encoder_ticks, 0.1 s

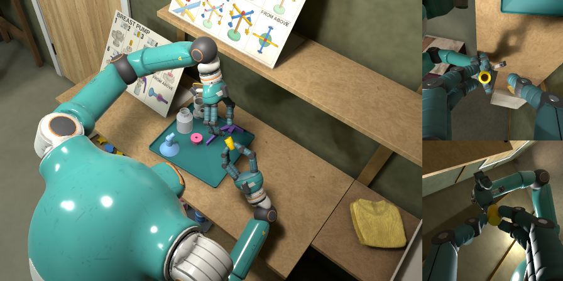R joints 12 6 -3 105 -44 65 -55, 380 -66 282, 14 72 67, -46 65 -60, 12, tips 0 -14 145, 12 16 146, -12 14 146. L joints 84 38 -37 103 -81 96 87, 400 -14 321, -10 -46 -88, 99 5 -14, 41, tips 0 30 145, 12 -28 147, -12 -28 147. Torso joints 475. Base. Camera -212 -392 1176, 51 35 -79, 62 -78 6
2183,2119,2017,3245,1547,2790,1419,12,0,-14,145,12,16,146,-12,14,146,3003,2482,1629,3221,1129,3144,3037,41,0,30,145,12,-28,147,-12,-28,147,475,0,0,2048

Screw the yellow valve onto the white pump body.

2249,2131,2024,3131,1520,2873,1315,0,0,-3,140,12,6,143,-12,5,143,2950,2566,1633,3298,1044,3100,3115,57,0,38,145,12,-37,147,-12,-36,147,475,0,0,2048
